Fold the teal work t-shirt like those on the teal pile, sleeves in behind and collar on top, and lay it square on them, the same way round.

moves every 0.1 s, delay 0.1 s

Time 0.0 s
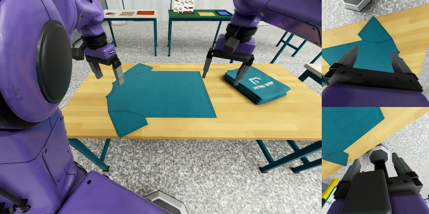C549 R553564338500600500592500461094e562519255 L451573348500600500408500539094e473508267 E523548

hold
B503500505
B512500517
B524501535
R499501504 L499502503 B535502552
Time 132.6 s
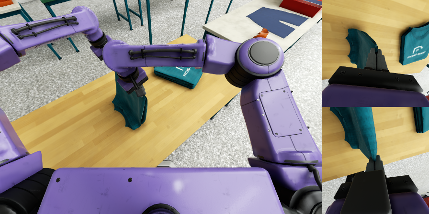C560 R481608328516598513576479562007e554550306 L444608373516598514576479562007e401542290 E500560

R501471500503500496500 L501472501503500496500
R501474501503500496500 L501474501503500496500
R501475501503500496500 L501475501503500496500e494498494
R501477501503500496500 L501476501503500496500
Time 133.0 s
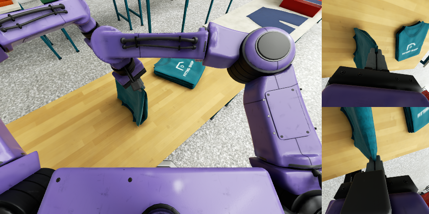C560 R481598328520596517575474561007e552544303 L444598373521596517575473561007e399540287 E500560

R501477501503500496500 L501477501503500497500
R502478501 L502478501503500497500
R502479501502500497500e496489493 L502478501502500497500
R502478501503500497500e496490493 L502479501502500497500
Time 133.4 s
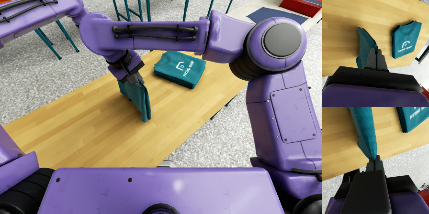C560 R481591328524595520573469560007e550538300 L445591373524595520574469560007e398539286 E500560

R502479501503500497500 L502479501502500497500
R501478501503500497500 L501479501503500497500
R501479500502501497500 L501478500503500497500
R501479500502500497500 L501478500502500497500
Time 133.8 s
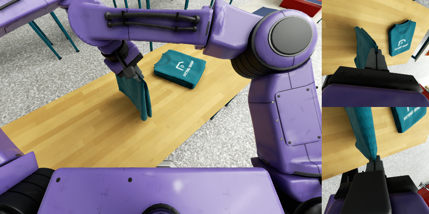C560 R482584329527594522572465560007e549535298 L445584374527594522573465559007e398537284 E500560

R501479500502500497500 L501479500502500497500
R502480501502500498500 L501480501
R502481501502500498500 L502481501502500498500
R502482501502500498500e497493494 L502482501502500498500
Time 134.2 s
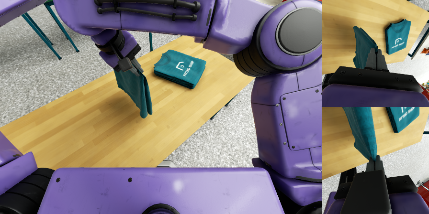C560 R482577329529592524572462559007e547531295 L445577374530592524572462559007e398536283 E500560

R501482500502500498500 L501482501502500498500
R501484500502500498500 L501483500502500498500
R501485500 L501484500501500498500
R501486501501500498500 L501486500501500498500
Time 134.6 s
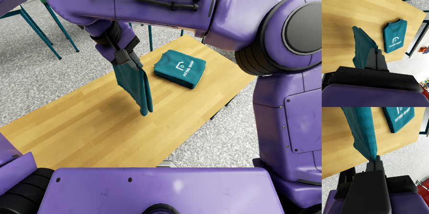C560 R483572329531591526571460558007e546528292 L446572374531591526571459558007e398534283 E500560

R501487501501500498500 L501488501501500498500
R501491501 L501492500
L501495500
hold
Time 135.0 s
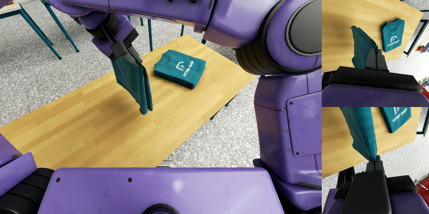C560 R483568330533591527570458558007e545526290 L446568374533591527570458557007e399534282 E500560

hold
hold
L500500500
R500500499
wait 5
B500500497
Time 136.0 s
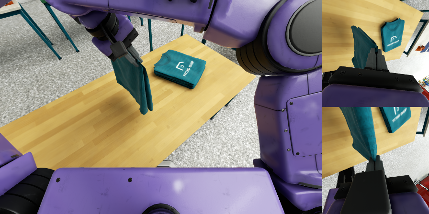C560 R483568329533591527570458558007e544526290 L446568374533591527570458557007e399533282 E500560

B499500489
B498500477
R502499500 L502499500 B497500465
B497500454
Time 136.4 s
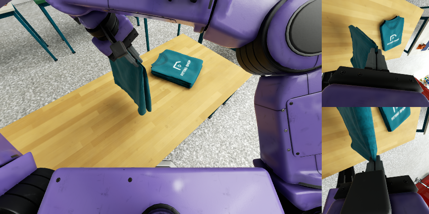C560 R483568329533591527570458558007e544526291 L446568374533590527570457557007e399533281 E500560

L504499500 B496500445
R502500500 B495500437
B495500430
R501500499 L501499500 B494500423
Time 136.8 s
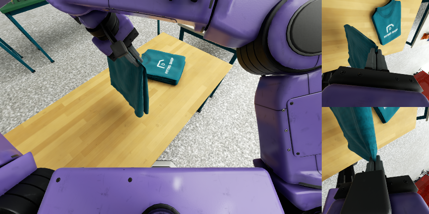C560 R483568329533591527570458558007e543526291 L446568374533591526570458558007e398533280 E500560

R502499499501501500500 B494500418
B493501415
L502499499 B494501413
B493501412
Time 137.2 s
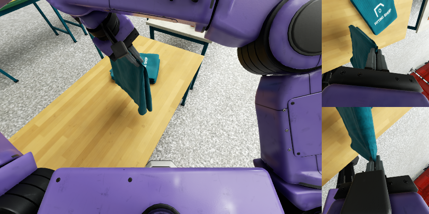C560 R483568329533590527570457557007e543526292 L446568375533591526570458558007e397533280 E500560

B494501414
B493501416
B494500421
B494500426
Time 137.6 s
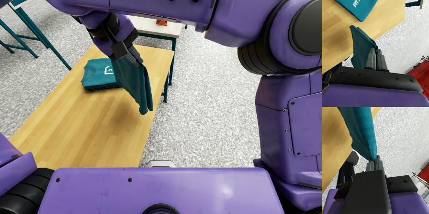C560 R483568329533590527570457557007e543526291 L447568375533591527570458558006e397533280 E500560

B495500434
B496500441
R499500499 L498500499 B496500450
B497500460
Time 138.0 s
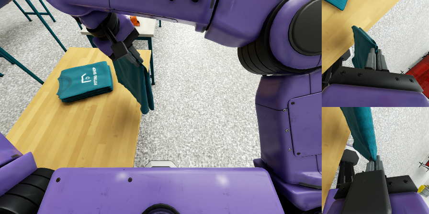C560 R483568329533590527570457557007e543526291 L447568375533591527570458558006e398533281 E500560

B498500472
R498499499500500500500 L498499499 B499500483
L497499499
R498500500
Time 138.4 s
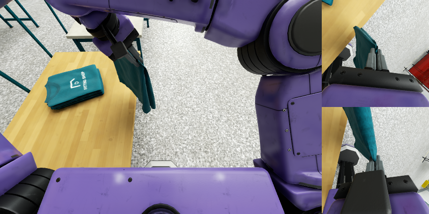C560 R483568329533590527570457557007e544526290 L446568375533591527570458558006e398533282 E500560

hold
hold
hold
hold
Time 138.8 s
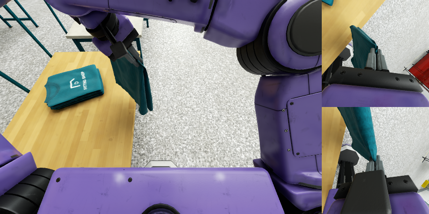C560 R483568329533590527570457557007e545526290 L446568374533590527570457558006e399533282 E500560

hold
hold
hold
hold
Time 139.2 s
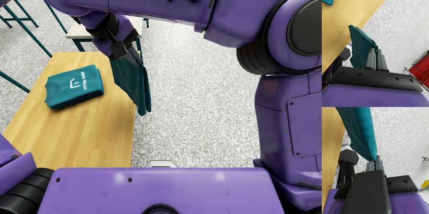C560 R483568329533590527570457557007e545526290 L446568374533590527570457558006e399533282 E500560

hold
hold
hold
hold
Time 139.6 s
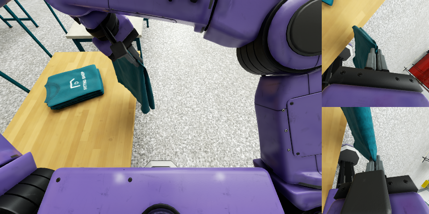C560 R483568329533591527570457557007e545526290 L446568374533590527570457558006e399533282 E500560

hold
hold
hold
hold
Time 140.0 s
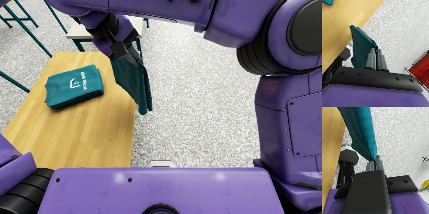C560 R483568329533590527570457557007e545526290 L446568374533590527570457558006e399533282 E500560

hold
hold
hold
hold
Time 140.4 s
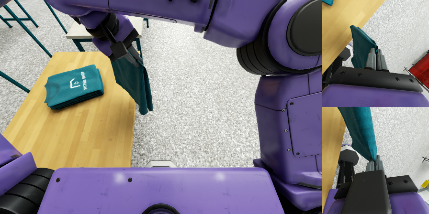C560 R483568329533590527570457557007e545526290 L446568374533590527570457558006e399533282 E500560

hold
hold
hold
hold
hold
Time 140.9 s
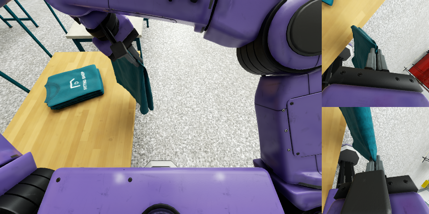C560 R483568329533590527570457557007e545526290 L446568374533590527570457558006e399533282 E500560

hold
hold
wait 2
B503500500
B508500500
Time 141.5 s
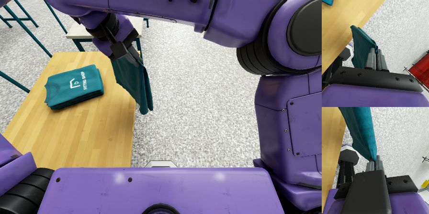C560 R483568329533590527570457557007e545526290 L446568374533590527570457558006e399533282 E500560

B515500500
B522500501
B529500502
B536500502
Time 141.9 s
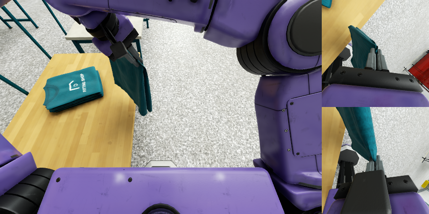C560 R483568330533590527570457557007e545526289 L446567375533590527570457557006e399533282 E500560

B542500502
B548500502
B553500503
B558500503
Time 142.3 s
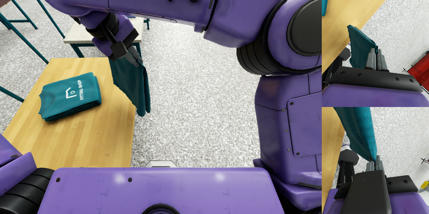C560 R483568330533590527570457557007e545526288 L446568374533590527570457557006e399533280 E500560

B563500503
B567500503
B571500503
B574500503
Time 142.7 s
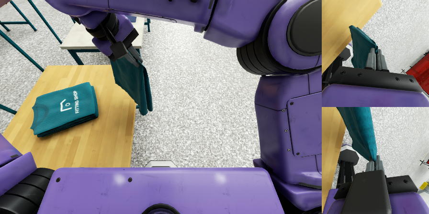C560 R483568330533590527570457557007e545526287 L446568374533590527570457558006e399533279 E500560

B576500503
B578500503
B579500504
B580501504
